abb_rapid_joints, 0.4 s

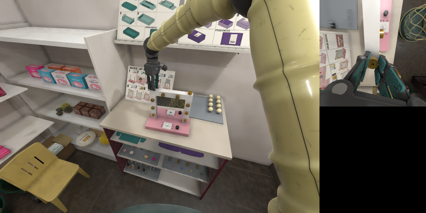R joints 136 -4 31 79 160 62 154, 814 83 287, -1 1 -100, -88 48 1, 22. Torso joints 677. Base. Camera 136 5 677, 78 4 -63, 5 -100 0
MoveAbsJ [135.9,-4.0,31.1,78.9,159.6,62.0,154.2], vmax, fine, tool0;
g_MoveTo 22.3;
Set_torso [676.9];
Set_base [0.0,0.0,0.0];

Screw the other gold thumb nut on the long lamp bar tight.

MoveAbsJ [133.3,-0.1,37.2,78.9,151.2,64.3,142.3], vmax, fine, tool0;
g_MoveTo 33.5;
